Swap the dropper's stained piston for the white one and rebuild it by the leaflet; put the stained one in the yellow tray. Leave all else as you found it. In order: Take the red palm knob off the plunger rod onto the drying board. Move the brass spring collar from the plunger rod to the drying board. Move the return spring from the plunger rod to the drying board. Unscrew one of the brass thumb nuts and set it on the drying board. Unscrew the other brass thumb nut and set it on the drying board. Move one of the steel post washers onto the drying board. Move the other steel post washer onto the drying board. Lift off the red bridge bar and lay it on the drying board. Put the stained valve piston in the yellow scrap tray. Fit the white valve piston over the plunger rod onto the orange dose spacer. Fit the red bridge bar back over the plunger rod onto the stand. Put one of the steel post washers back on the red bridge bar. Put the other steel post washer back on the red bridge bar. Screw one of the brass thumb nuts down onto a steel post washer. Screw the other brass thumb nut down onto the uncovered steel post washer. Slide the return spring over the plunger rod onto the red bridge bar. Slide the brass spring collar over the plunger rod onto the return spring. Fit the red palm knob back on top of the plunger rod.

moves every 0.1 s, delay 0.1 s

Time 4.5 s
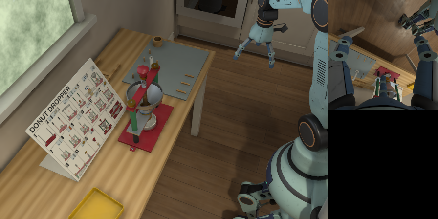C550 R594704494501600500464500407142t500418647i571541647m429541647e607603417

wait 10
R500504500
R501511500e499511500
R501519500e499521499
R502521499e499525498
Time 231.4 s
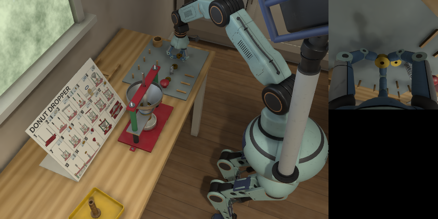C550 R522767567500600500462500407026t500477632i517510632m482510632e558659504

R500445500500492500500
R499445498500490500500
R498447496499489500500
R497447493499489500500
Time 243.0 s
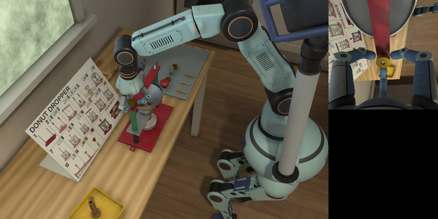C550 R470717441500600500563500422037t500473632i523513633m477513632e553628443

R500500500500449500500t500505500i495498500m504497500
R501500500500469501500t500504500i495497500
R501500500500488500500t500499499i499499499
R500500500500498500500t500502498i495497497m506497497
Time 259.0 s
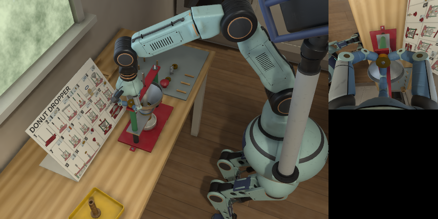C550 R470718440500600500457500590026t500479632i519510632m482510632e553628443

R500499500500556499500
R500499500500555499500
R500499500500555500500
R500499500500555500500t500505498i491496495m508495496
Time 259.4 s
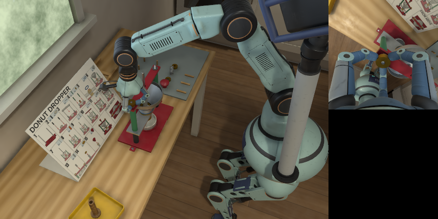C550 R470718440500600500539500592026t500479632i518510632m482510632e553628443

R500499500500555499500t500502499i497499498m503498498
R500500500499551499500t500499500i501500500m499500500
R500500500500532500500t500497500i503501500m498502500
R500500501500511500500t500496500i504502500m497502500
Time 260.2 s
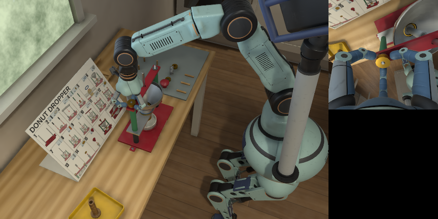C550 R470718440500600500597500526035t500474633i523512632m478513633e553628443

R500500500500456500500m499500500
R500500500500447501500
R500500500500445501500
R500500500501444501500
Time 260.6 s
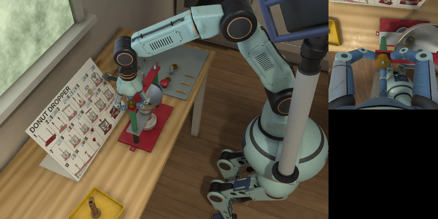C550 R470718440500600500569500572036t500474633i523513632m477513632e553628443

R500500500501444501500
R500500500500446500500
R500500500500445500500
R500500500500444501500
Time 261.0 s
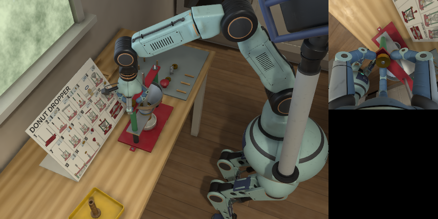C550 R470718440500600500493500600036t500474633i523513632m477513632e553628443

R500500500500445501500
R500500500500446500500
R500500500500446500500
R500500500500446501500
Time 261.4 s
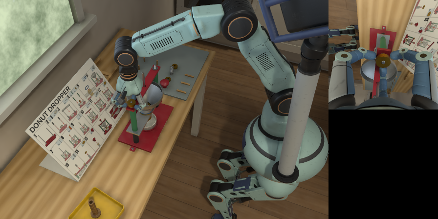C550 R470718440500600500421500561036t500474633i523513632m477513632e553628443

R500500500500446501500
R500500500501445500500
R500500500501445500500
R500500500500445501500
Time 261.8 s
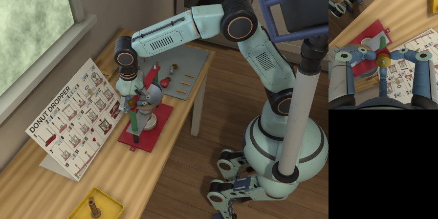C550 R470718440500600500401500483036t500474633i523513632m477513632e553628443

R500500500500445501500
R500500500500446500500
R500500500501445500500
R500500500501445501500
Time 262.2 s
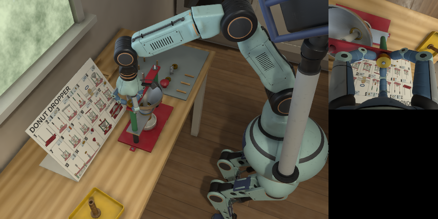C550 R470718440500600499438499422036t500474633i523513632m477513632e553628443

R500500500500445501500
R500500500500445500500
R500500500500445500500
R500500500500444501500
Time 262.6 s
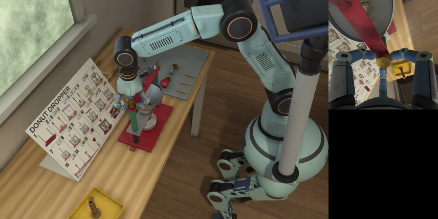C550 R470718440500600500525500403036t500474633i523513632m477513632e553628443

R500500500500444501500t500505500i496498500m504498500
R500500500500446501500
R500500500500449501500t500505500i496498500
R500500500501468500500t500501500i496498500m504498500
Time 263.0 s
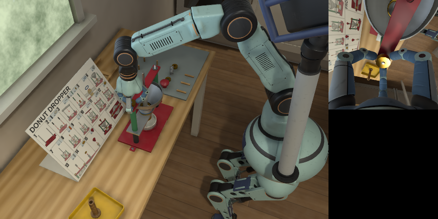C550 R470718440500600499589500454031t500477633i520512633m479512632e553628443

R500500500501488500500t500500499i498498499m503499499
Rt500504496i493496495m508496495
Rt500508495i488493492m512494492
R500500500500504500500t500506496i491495494m509495494
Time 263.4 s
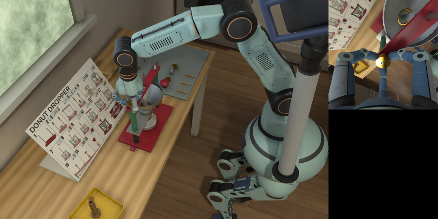C550 R470718440500600500598500482029t500477633i519511633m480511633e553628443

R500499500499523500500t500505497
R500499500499544500500
R500499500500553500500m509495495
R500499500500555499500t500506497i490495494m510494494
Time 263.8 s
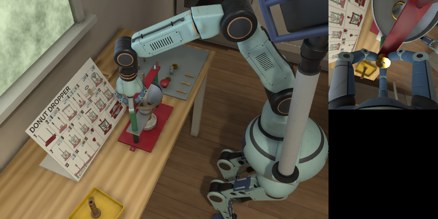C550 R470718440500600499586500449027t500479631i518510632m481510632e553628443

R500499500500556499500t500508496i489494493m511494493
R500499501500556499500m512493493
R500499501500556500500
R500499500499555500500i488493492
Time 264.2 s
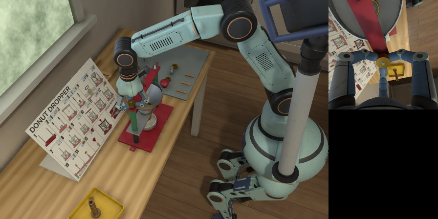C550 R470718440500600500531500405026t500479632i518510632m481510632e553628443

R500499500499554499500m512493492
R500499501500556499500
R500499501500555499500
R500499500500555500500
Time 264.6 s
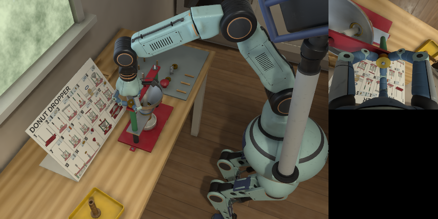C550 R470718440500600500442500419026t500479632i519510632m482511632e552628443

R500499500500555500500t500506497i489495494m509493494
R500499501499555500500t500505497i490496495m507494495
R500499501499555500500i491497495
R500499500500555499500i489498494m507493495
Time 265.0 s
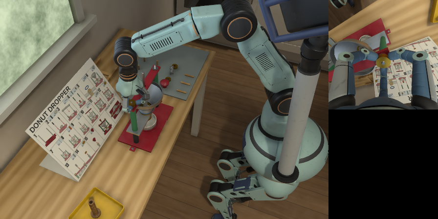C550 R470718440500600500401500488027t500479632i520508632m482512631e553628443

R500499500500555499500t500506497i487499493m508492494
R500500500499556500500t500505497i488500494m505492495
R500500500499556500500t500506497i487500494m506490495
R501500500501481500500t500507496i487500494m506488494
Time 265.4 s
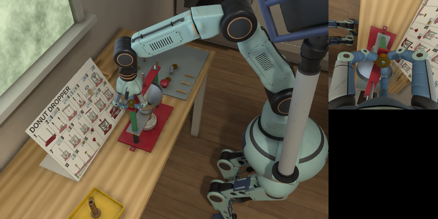C550 R470718440500600500424500565026t500478632i519507631m484514631e553628443

R501500500501457500500m505486494
Rm508490494
Ri493493495m510493493
hold
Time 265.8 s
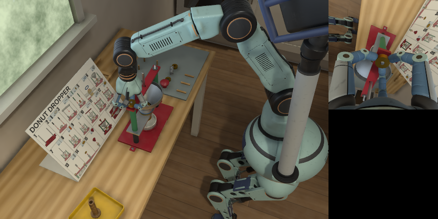C550 R470718440500600500415500552026t500478632i514513631m479508632e552628443

Rt500504498i497496498m507496497
R502499501t500501500i499500500m501499500
R502498501t500498500i501501500m498500500
R501497501t500496500i503502500m496501500
R501497500
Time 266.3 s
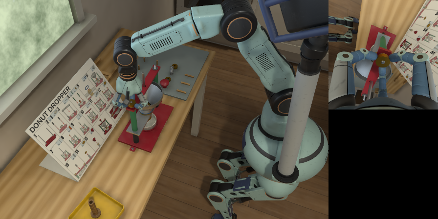C550 R470717440500600500415500552030t500476632i517514632m479509632e553628443

R501498500i501501499m498501500
hold
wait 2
R500490500
R500479500500499500500
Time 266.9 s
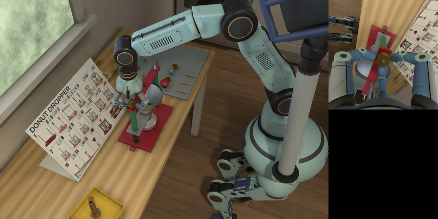C550 R470717440500600500414500552035t500473632i518515631m476510632e553628443

R500465500500495500500i502500500m500501500
R501456502500491500500t500497500i506501501m498504500
R504458510500488500500i507500501
R507468520500488500500
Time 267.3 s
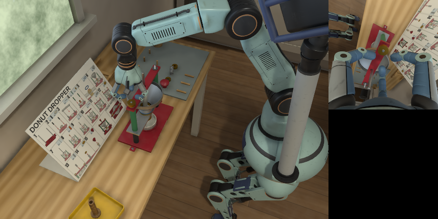C550 R470703441500600500411500546037t500473632i520515631m476511632e556625443

R512483533500488500500m499502500
R517493545500488499500
R519499551500488499500
R519500552501487500500
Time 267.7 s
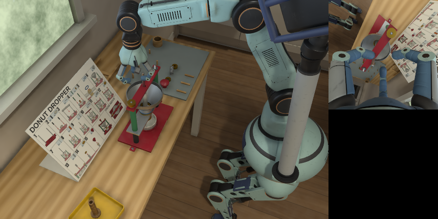C550 R476694454500600500404500528043t500470632i525515632m474514632e562622447

R519500552501487500500
R520500551501488500500
R520500552501488500500
R520500553501487500500
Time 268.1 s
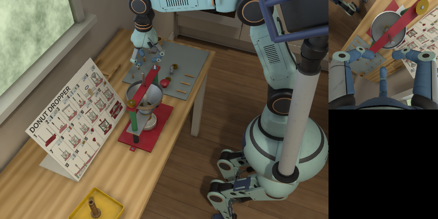C550 R485694477500600500400500509043t500470632i525515632m474515632e567620452

R520500553500487500500
R519501552501488500500
R520502553501487500500
R520503552501487500500
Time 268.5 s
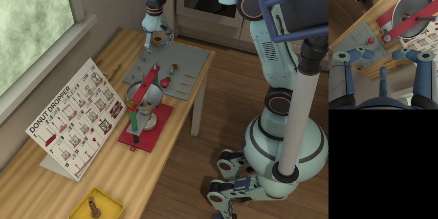C550 R493694497500600499400500493043t500470632i525515632m474515632e569620458

R519507551501486499500
R519511551501485499500
R518516549501485500500
R518521547501484500500
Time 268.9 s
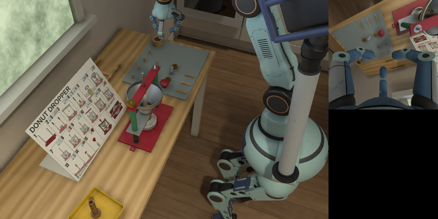C550 R503697523500600499405500469043t500470632i525515632m474515632e568624467

R517527545501483500500
R516532541501483500500
R514538536501483500500
R512544532501482500500
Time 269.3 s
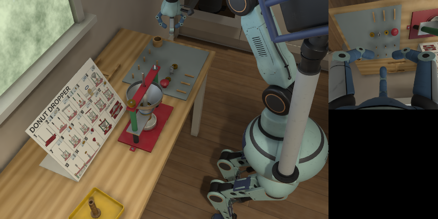C550 R510708542500600499415500447043t500470632i525515632m474515632e566629478

R509547525501483500500
R508551520501484500500
R506552515501485500500
R504554511501485500500
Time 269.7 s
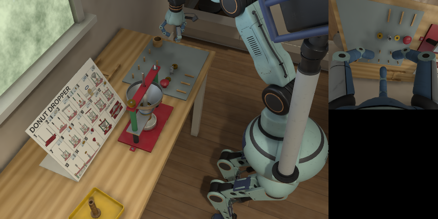C550 R515729554501600499432500427043t500470632i525515632m474515632e563638488

R502554506501486501500
R501555503501487501500
R501555501501488500500
R500551500501489500500
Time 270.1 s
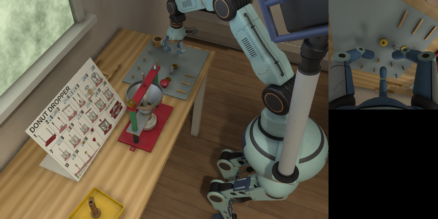C550 R516752557500600500450500414043t500470632i525515632m474515632e559647495

R500539500500492500500
R501526500500496500500
R501513500
R500503500
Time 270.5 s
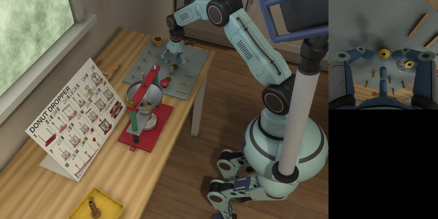C550 R516770557501600500461500408043t500470632i525515632m474515632e555656500

hold
hold
R499507498500499500500
R498515496
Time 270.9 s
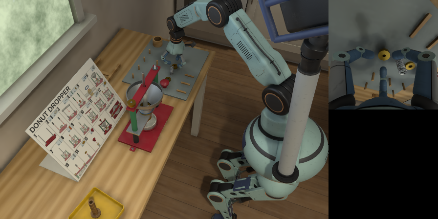C550 R516771557500600500461500408043t500470632i525515632m474515632e555656500

R498518497500500500500
R499516499
R500509500
hold
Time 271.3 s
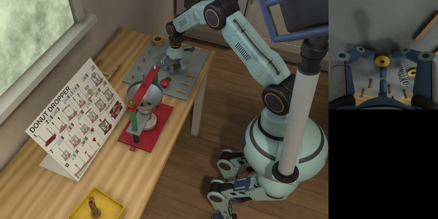C550 R516778556500600500461500408043t500470632i525515632m474515632e553660501

R500500500
Rt500507500i496497500m505497500
Rt500512500i490494500m510494500
Rt500505500i495497500m505497500
Rt500500499i498499499m502499499
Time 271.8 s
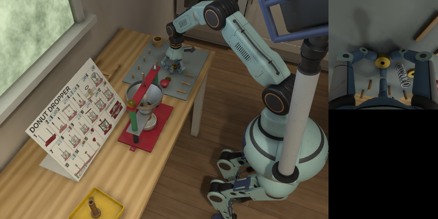C550 R516779556500600500461500408030t500478633i520512632m480512632e553660501

Rt500502497i496497496m505497496
Rt500507496i491495494m509495494
hold
Rt500507498i491495496m508495496
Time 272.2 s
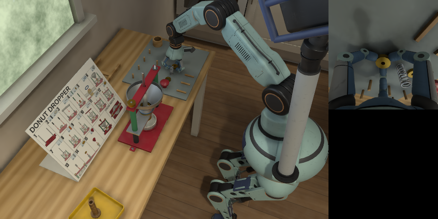C550 R516779556500600500461500408027t500478631i519511631m481510631e553660501

Rt500504499i495497498m505497498
hold
hold
R500491500
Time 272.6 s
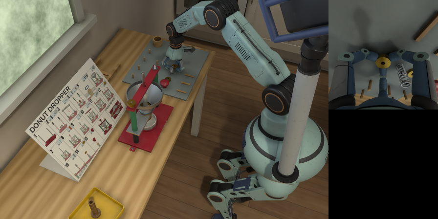C550 R516779556500600500461500408027t500479632i518511631m481510631e553660501

R500480500
R500467500500499500500
R500457500500497500500t500505497m506497497
R500450499500493500500t500506497i494496496m507497496
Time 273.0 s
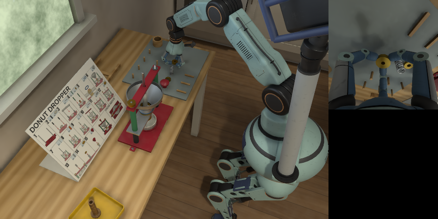C550 R516768556500600500462500407027t500479632i518511631m481510631e555655499

R499447498500490500500t500506496i492495495m509496495
R498447495500489500500t500507496
R497449492499488500500
R496450488499487499500t500506497
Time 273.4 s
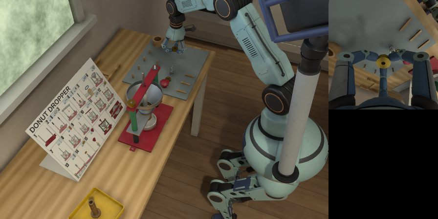C550 R515745555500600501476501403026t500479631i518511631m482511631e559644492

R494451484500487499500
R492453479500486500500
R491456474499486500500
R489461468499486500500
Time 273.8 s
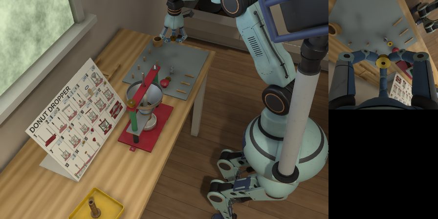C550 R512724547500600501497501400026t500479631i518511631m482511631e563634484

R486465464500485500500
R485471460500485500500
R485476456499486500500
R484483454499487500500
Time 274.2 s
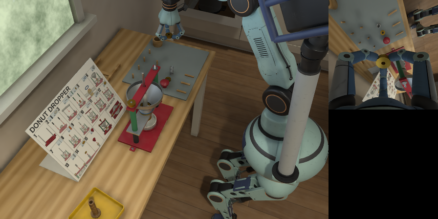C550 R506710530500600501519501402026t500479631i518511631m482511631e566627473

R482486452500487500500
R483491451500488500500
R483495452499489500500
R483499453499490500500
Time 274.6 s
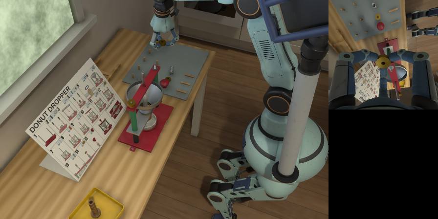C550 R499705509500600501537501407026t500479631i518511631m482511631e568622463

R484501456499491500500
R488501465499493500500
R492500477499495500500
R496500489
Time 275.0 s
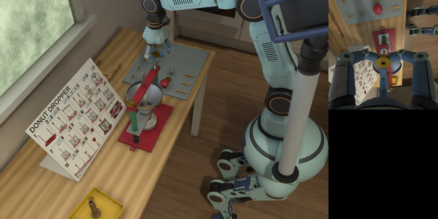C550 R493705494500600501548500412026t500479631i518511631m482511631e568620457

R499500497
hold
hold
R500507500
R499515500
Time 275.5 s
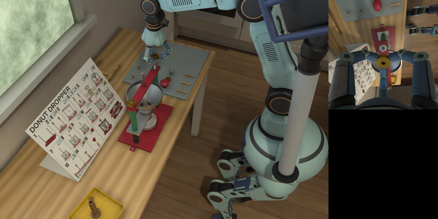C550 R492705491500600500549500413026t500479631i518511631m482511631e568620456

R499519500
R500518501
R500514500
R500509500
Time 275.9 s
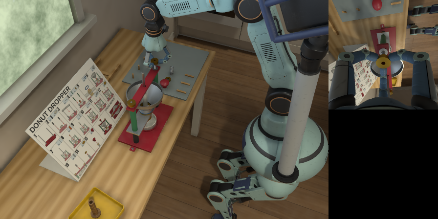C550 R492712491500600500549500413026t500479631i518511631m482511631e566622457

hold
R500501500
R500500500
hold
R500501500
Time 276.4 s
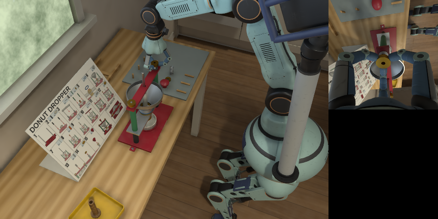C550 R492715491500600500549500413026t500479631i518511631m482511631e565622457

R500504500
R500508500
R500506500
hold
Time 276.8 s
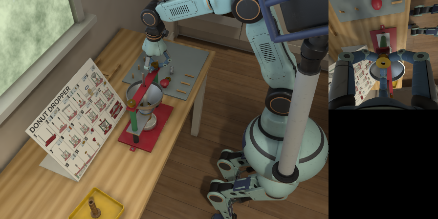C550 R492717491500600500549500413026t500480631i518511631m482511631e565622457

hold
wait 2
R500501500500521500500
R500501500500543500500
R500501500500550500500i491496496m507494496
